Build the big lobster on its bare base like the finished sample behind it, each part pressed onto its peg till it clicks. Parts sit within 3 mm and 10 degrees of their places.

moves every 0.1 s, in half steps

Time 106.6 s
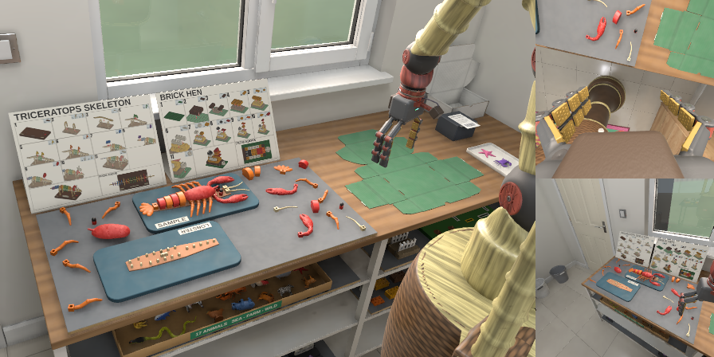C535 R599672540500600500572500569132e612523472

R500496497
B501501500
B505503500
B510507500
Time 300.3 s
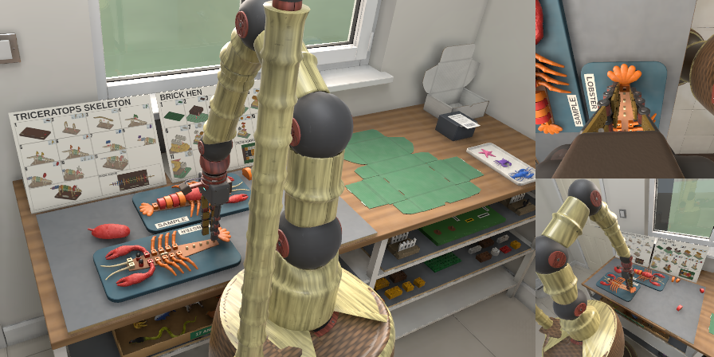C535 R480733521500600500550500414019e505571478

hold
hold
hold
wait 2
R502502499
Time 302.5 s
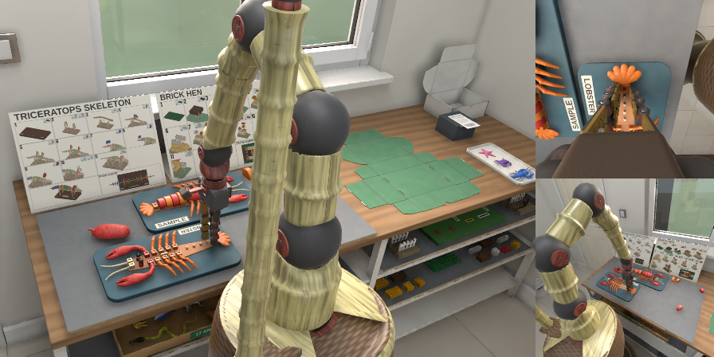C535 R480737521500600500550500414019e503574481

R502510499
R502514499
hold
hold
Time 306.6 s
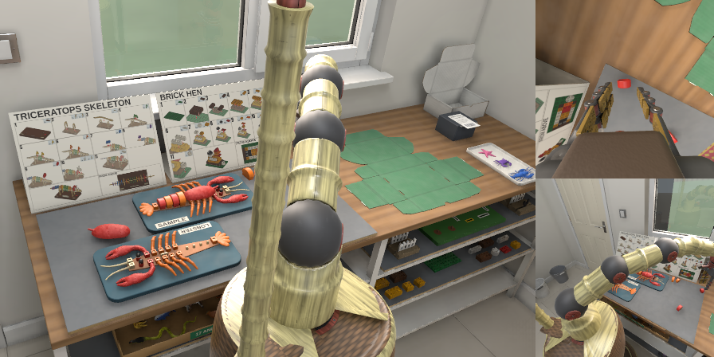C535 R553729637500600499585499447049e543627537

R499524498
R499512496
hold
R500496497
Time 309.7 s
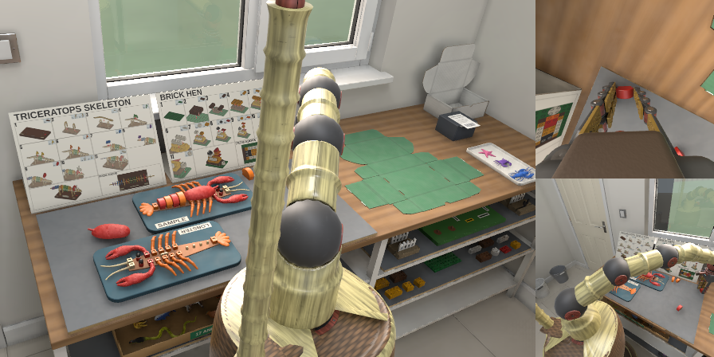C535 R553742637500600500586500448035e543633539

R500496497
hold
hold
hold
R499476496
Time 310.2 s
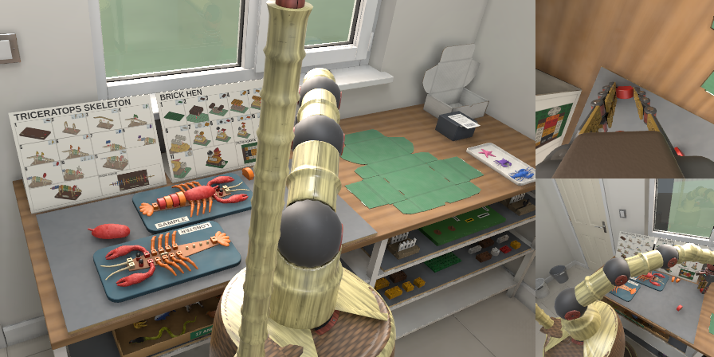C535 R553742637500600500586500448034e543634539

R499454496
R496428490500502500500
R490420479499504498500
R475428456500508500500
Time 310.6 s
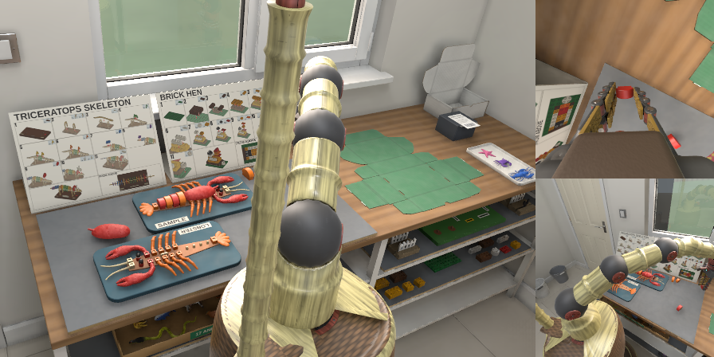C535 R552729635500600500585500447034e542623536

R458448430500514500500
R445470412500518500500
R439486402497518500500
R437498396497518500500
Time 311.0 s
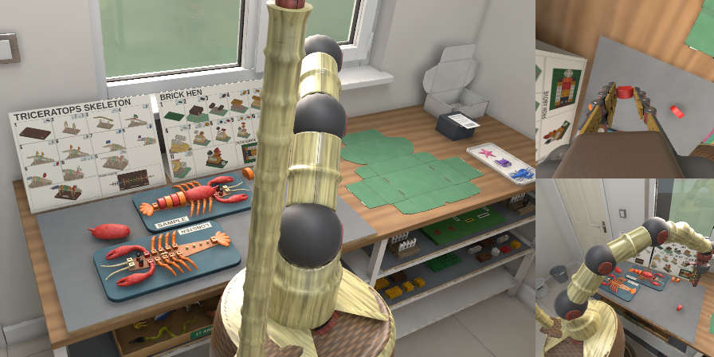C535 R541723618500600501578500437034e536602525

R437498396498520501500
R438496395498520501500
R438496395498518501500
R437496396498516501500
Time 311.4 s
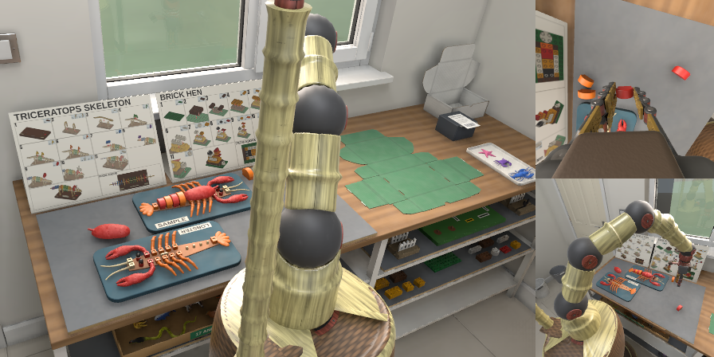C535 R526723596501600501568501427034e529588512

R437496396497516500500
R438496398497516500500
R438496398498514501500
R437496396498512501500
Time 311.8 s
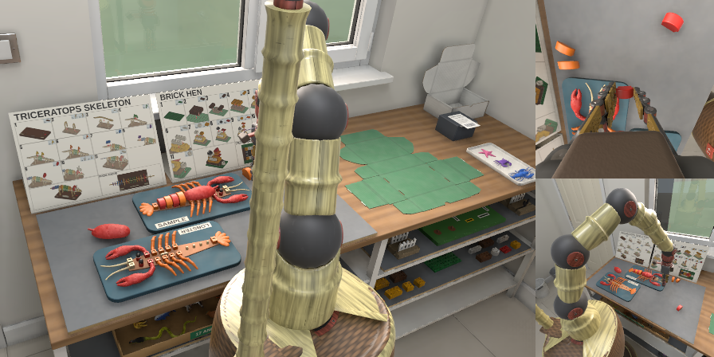C535 R512723574501600501559500419034e522578500

R437496396498512501500
R435498397498510501500
R435498397497510503500
R437496396497508503500
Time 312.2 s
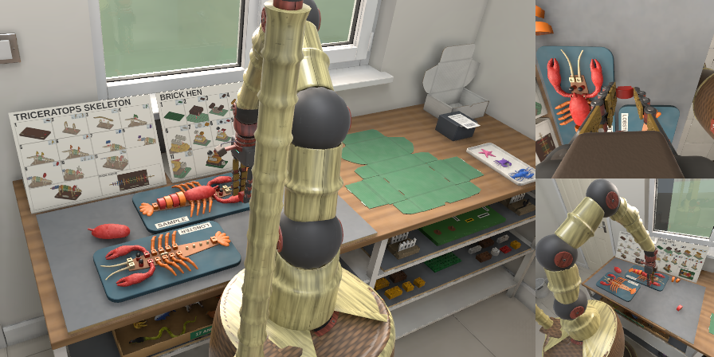C535 R498723552501600501552500415034e515572488

R438496398498506501500
R438496398498506501500
R438498398
R443498409
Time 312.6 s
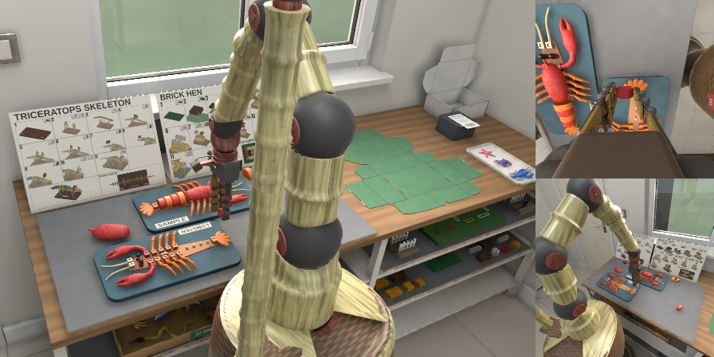C535 R484723530501600501548500412034e510567476

R453498424498500501500
R468498451
R483504475
R495524494
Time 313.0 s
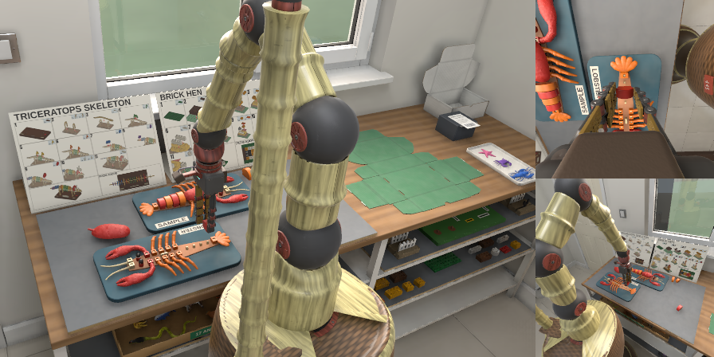C535 R476723519501600501548500412034e506566471

R500544500
R501544502
R502530499
R502512499
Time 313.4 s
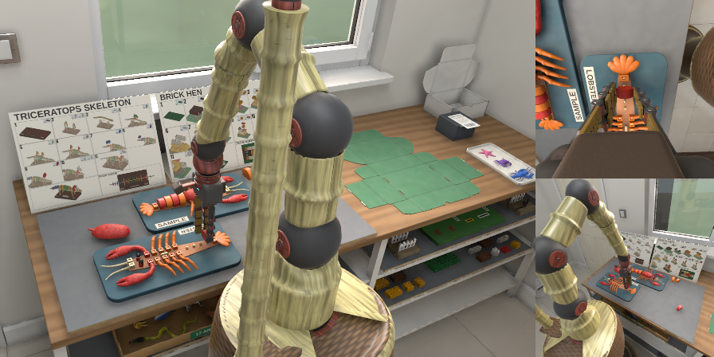C535 R476732519500600500548500412034e503571476

hold
hold
hold
hold
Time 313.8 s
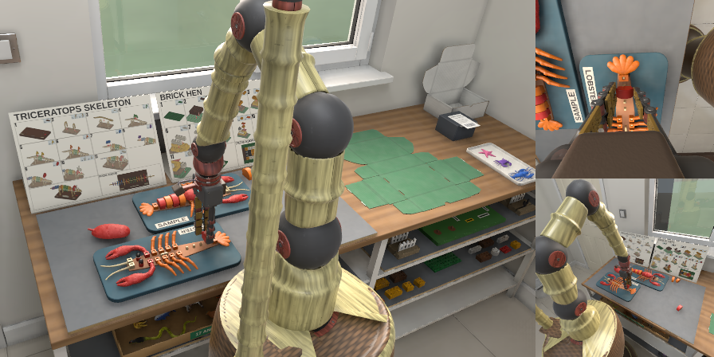C535 R476733519500600500548500412034e503571477

hold
R503498500
R504498502
hold
hold
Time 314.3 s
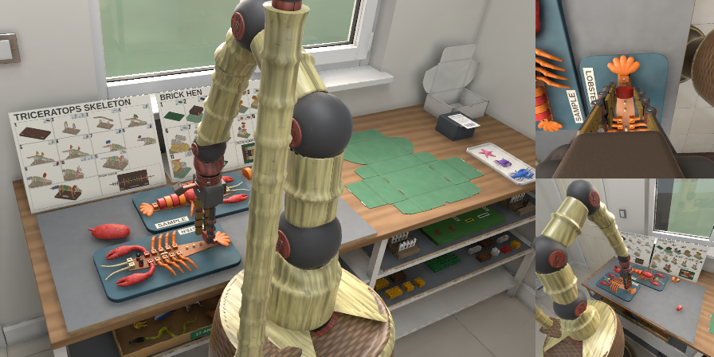C535 R477733519500600500548500412034e503571477

hold
R504502502
R505506503
R505506503
R503502500
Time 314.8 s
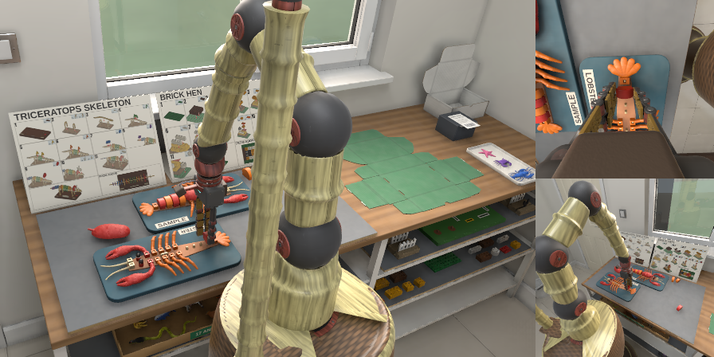C535 R477734520500600500548500412034e503572478

R503502497
R503504497
R502506499
R502510499
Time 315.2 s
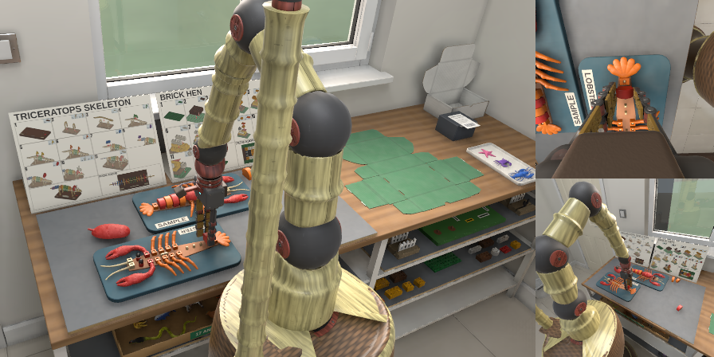C535 R477735519500600500548500412034e502573479

R503508500
hold
hold
R503500500
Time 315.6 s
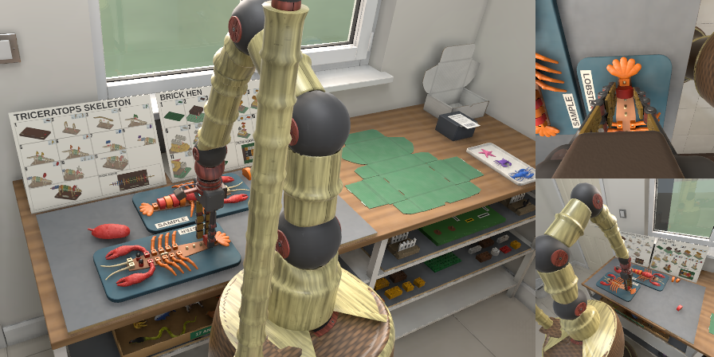C535 R477737519500600500548500412034e502574479

R503504500
R503508500
R503514500
hold
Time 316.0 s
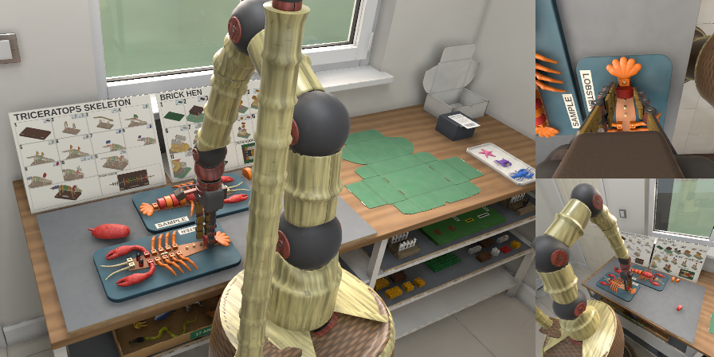C535 R477737519500600500548500412034e501574480

hold
R503506500500500500510
R503498500
hold
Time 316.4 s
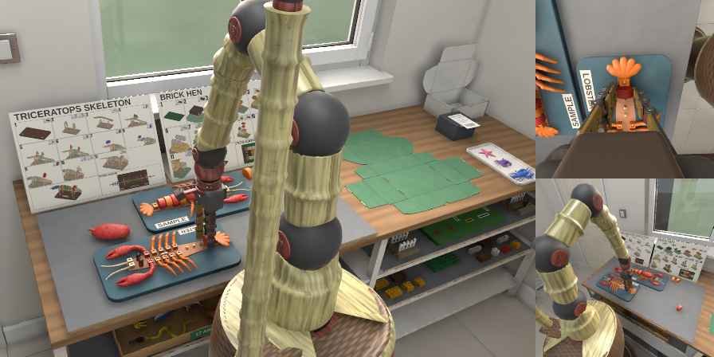C535 R477737519500600500548500413034e501574480

hold
hold
hold
hold
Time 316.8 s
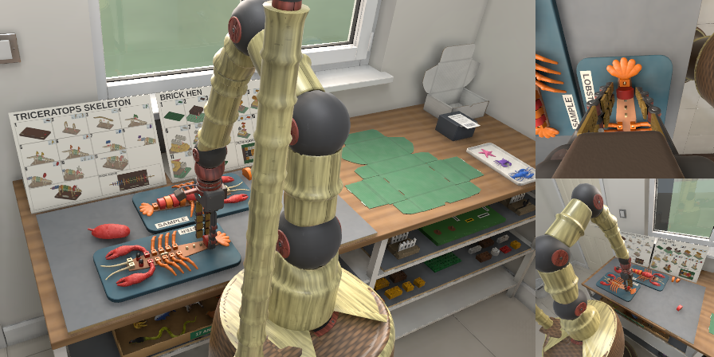C535 R477737520500600500548500412045e502574480

R502494499
R502486499
R502476499
R502468499
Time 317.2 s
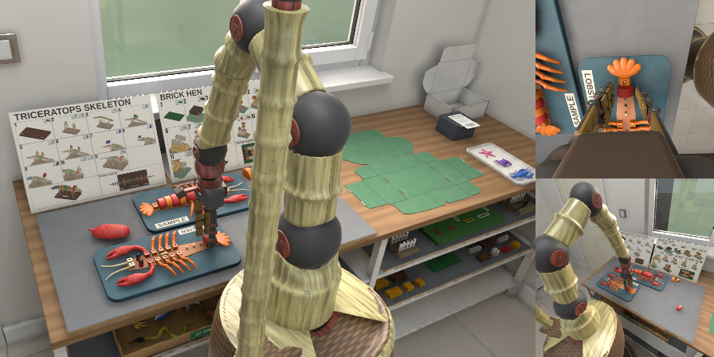C535 R477735520500600500548500412045e503572478

R503460500
R504454507500502500500
R507454518500504500509
R515470545500510500500
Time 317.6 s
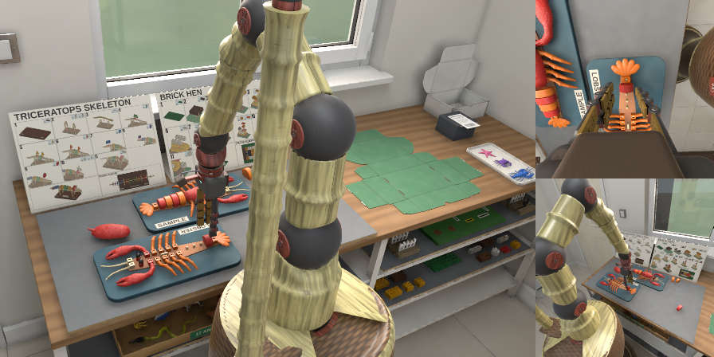C535 R478726521500600500547500412045e506568474

R526488576500516500500
R532498602500518500500
R538498615500520500500
R541498618500518500500
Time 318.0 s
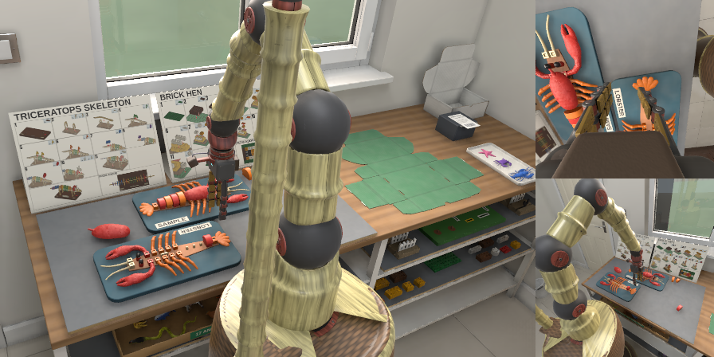C535 R484725542500600500535500406054e509571484

R541496618502518499500
R538496618502516499500
R538496618502514499500
R538498618503514500500
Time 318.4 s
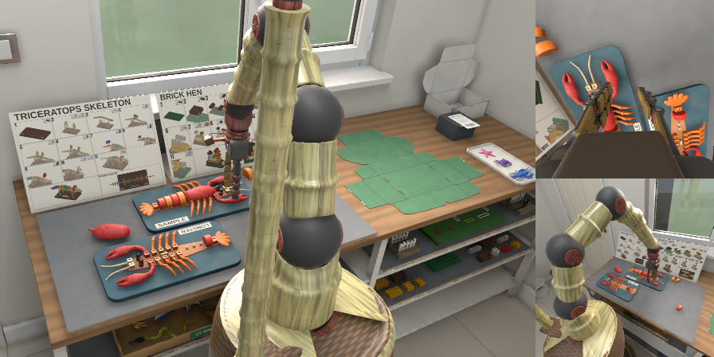C535 R493725567500600499523499403054e513579499

R538498618504514499500
R538496618503512497500
R537496616502510499500
R537496616503510500500
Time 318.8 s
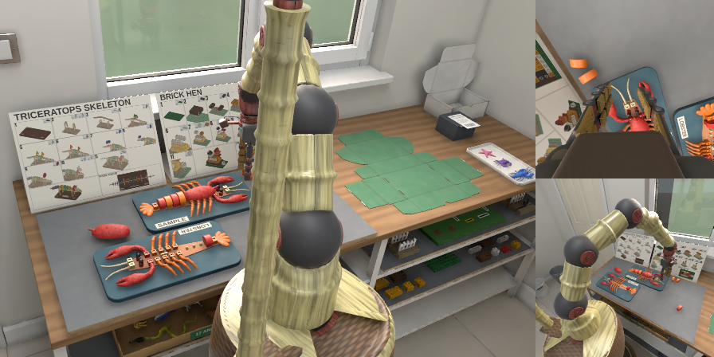C535 R502725593500600499514499401054e517590513

R536496615503508500500
R531496603503506500500
R526500586504506499500
R517514554504504499500
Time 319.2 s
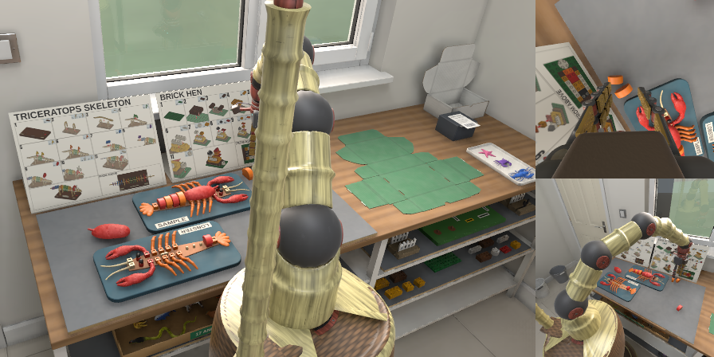C535 R509726616500600499509499400054e521604525

R509528526
R502532506
R500522500
R499510496
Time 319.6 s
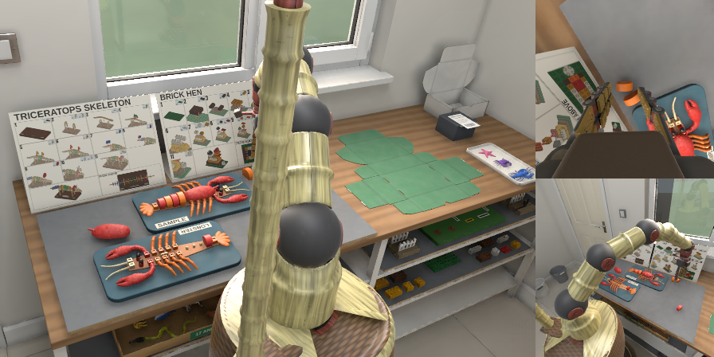C535 R511732620500600500508500400054e521610529

R500502497
hold
hold
hold
R499496496
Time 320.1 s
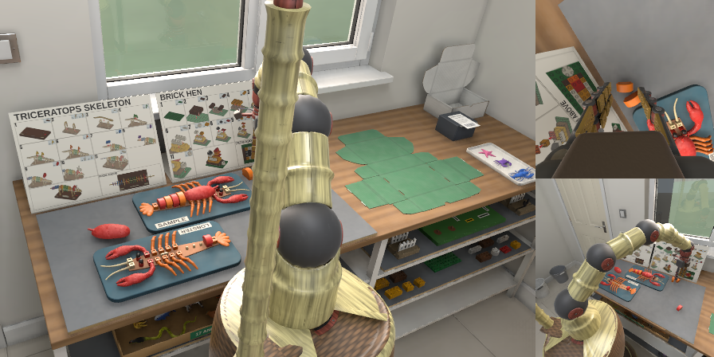C535 R511733620500600500508500400054e521610529

R498496494
R498494494
R498494494
hold
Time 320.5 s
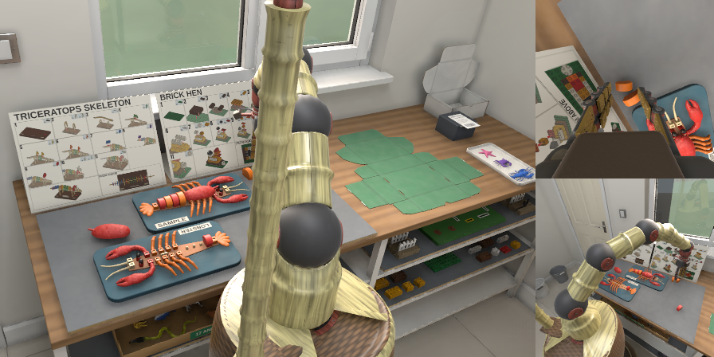C535 R510733619500600500508500400054e521610529

hold
hold
R502512499500502500500
R502528499
R502536496
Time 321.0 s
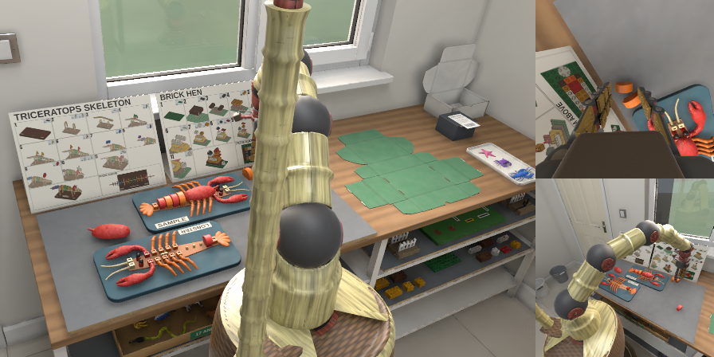C535 R511736620500600500507500400054e521612530

R500530497
R500518497
R500510497
hold
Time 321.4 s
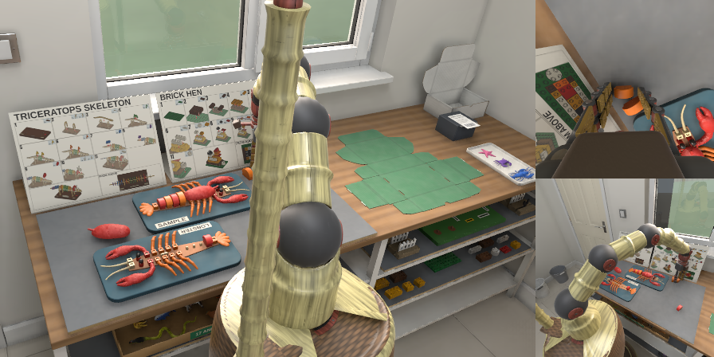C535 R511742620500600500507500400054e521615531

hold
R499494498500500500460
R500496497500500500460
R500496497500500500460
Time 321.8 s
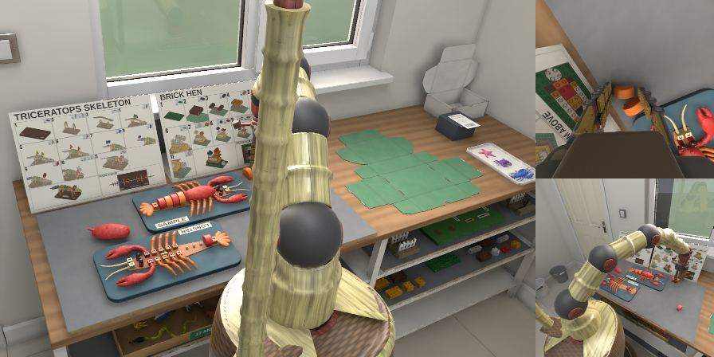C535 R511742620500600500507500400054e520616531

hold
hold
R500496497500500500460
R500496497500500500460
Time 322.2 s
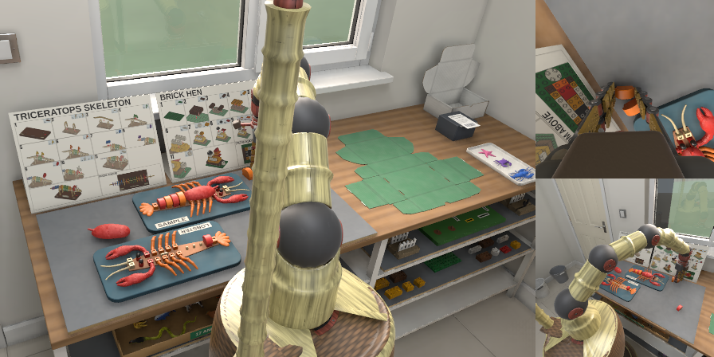C535 R511742620500600500507500400040e521616531

hold
hold
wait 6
R502496499
hold
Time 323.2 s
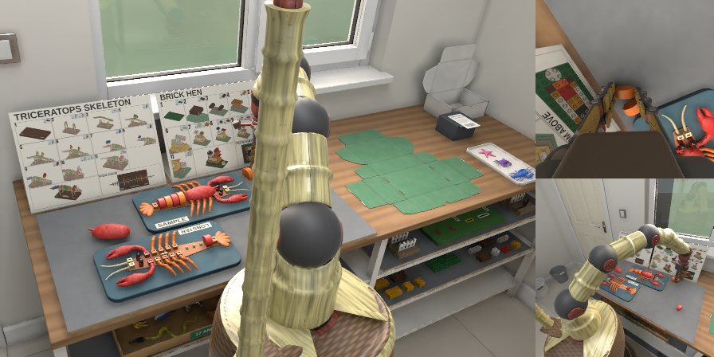C535 R511742620500600500507500400039e521616531

hold
hold
R499478496
R499456496
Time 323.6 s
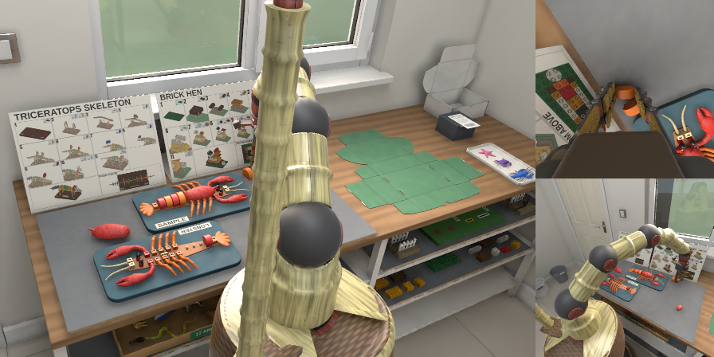C535 R511741620500600499507499400039e521615531

R496428490
R493418477500498500500
R484428448500496500500
R473450417500496500500
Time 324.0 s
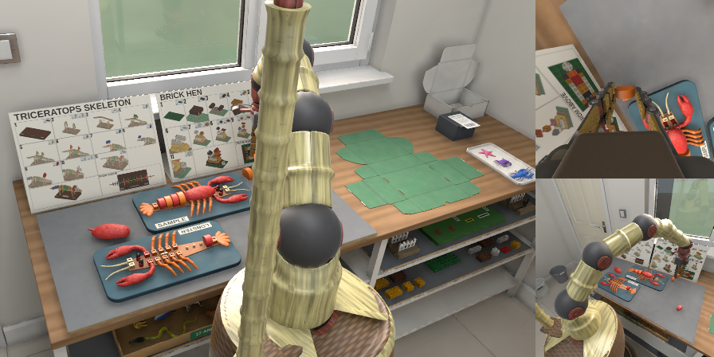C535 R509726615500600500509500400039e520602524

R462472395499494498500
R456488382497492500500
R457498376497492500500
R458498375498490501500
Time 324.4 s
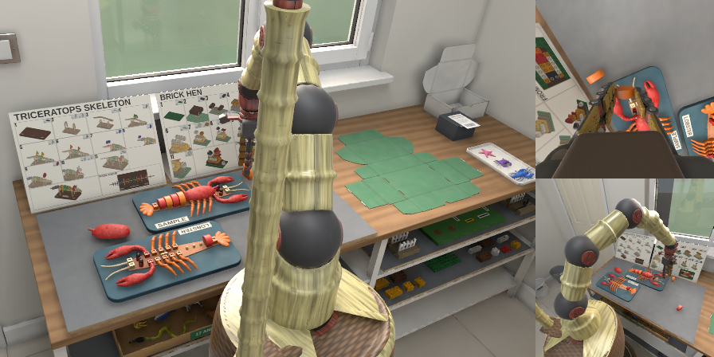C535 R500723591500600501514501401039e516587510

R457496373498488501500
R457496373497488500500
R455498375497488500500
R457498376497486500500
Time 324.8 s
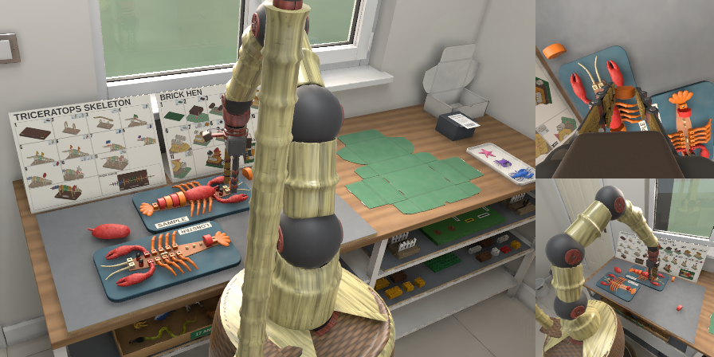C535 R490723564500600501523501403039e511576495

R457498376498484501500
R455496375498482501500
R455498375497480500500
R456498379497480500500
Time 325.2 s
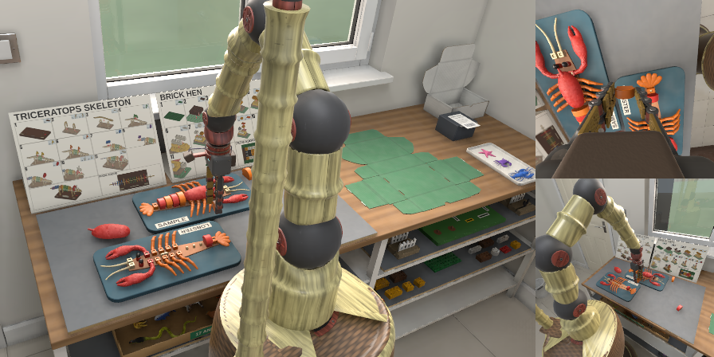C535 R480723537501600501535501406039e507569480

R460498389498480501500
R467496407498482501500
R480498438497488503500
R489506469497494503500
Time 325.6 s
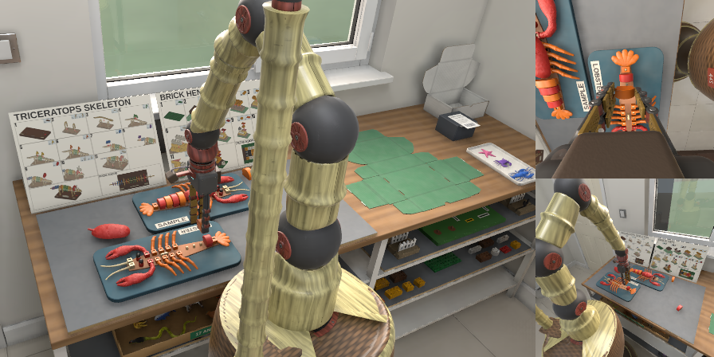C535 R472723517500600501547501412039e505566469

R498526491
R500544500
R501544502500500500500
R502530499
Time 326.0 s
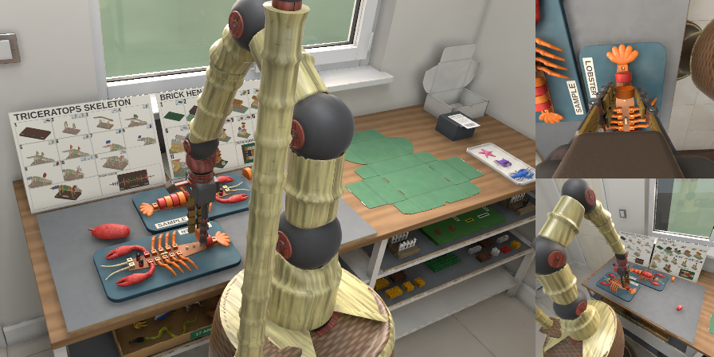C535 R472731516500600499548499412039e501570474

R500510500
R503500497
hold
hold
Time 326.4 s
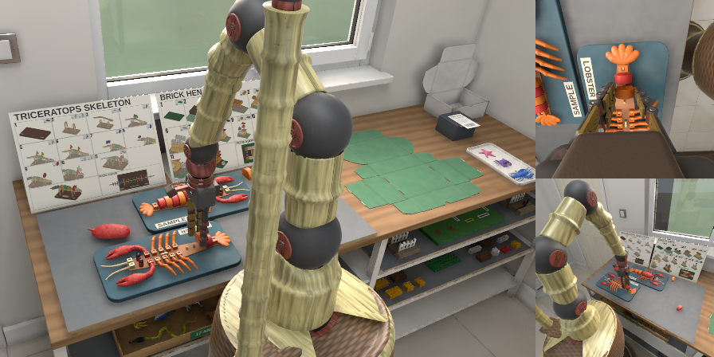C535 R472733516500600500548500412039e501571475

R500498500
hold
R501498502
hold
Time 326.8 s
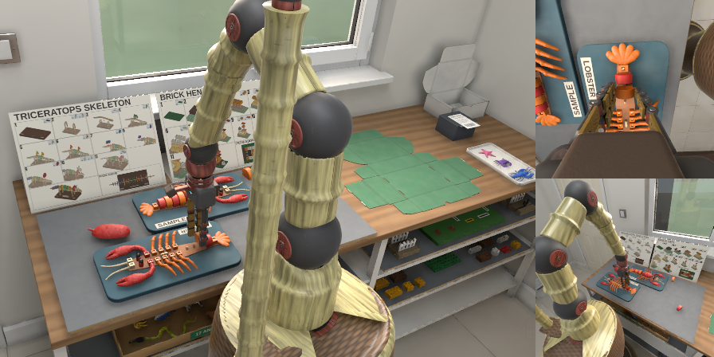C535 R472733516500600500548500412039e501571475

R501498502
hold
hold
hold
R506500500
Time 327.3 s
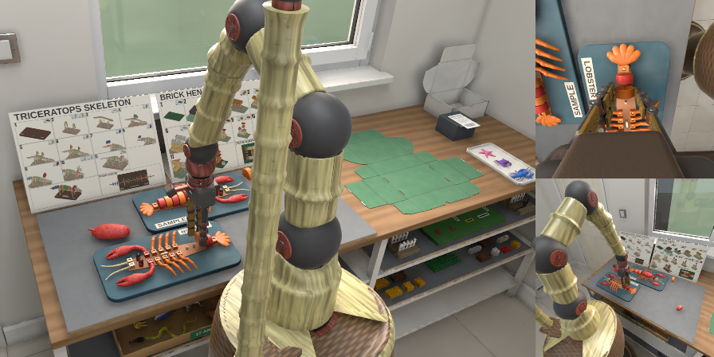C535 R472733517500600500548500412039e500572476

R507504502
R507506502
R503504500
R502502499
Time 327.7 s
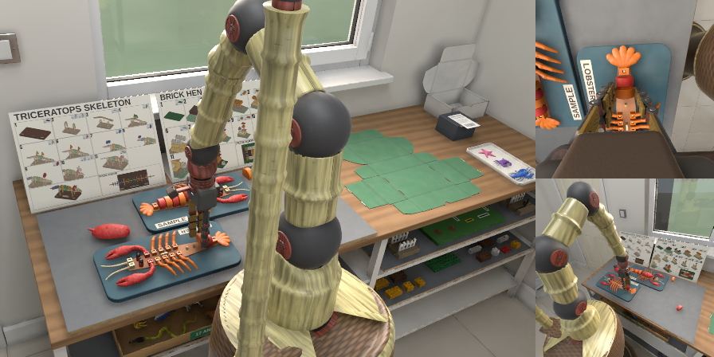C535 R473735517500600500548500412039e500573477

R502504499
R502506499
R503508500
hold
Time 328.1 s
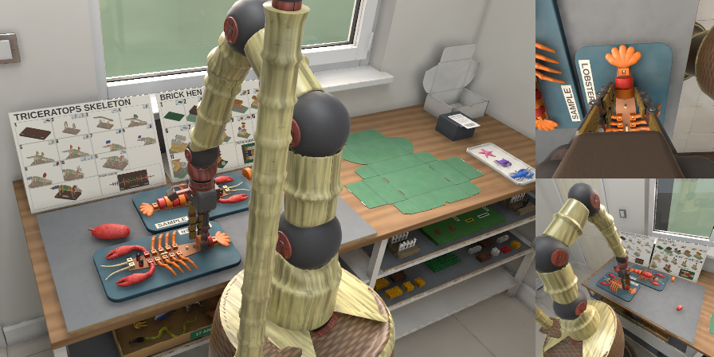C535 R473736517500600500548500412039e500574478

hold
hold
R502500499
R502504499
R502508499
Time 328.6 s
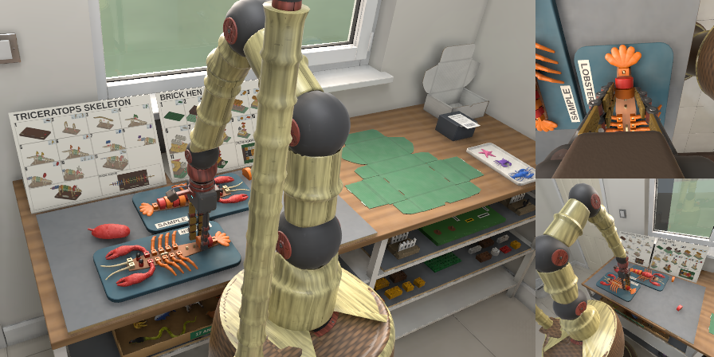C535 R473737517500600500548500412039e499574478

R503514500
hold
R503514500
hold
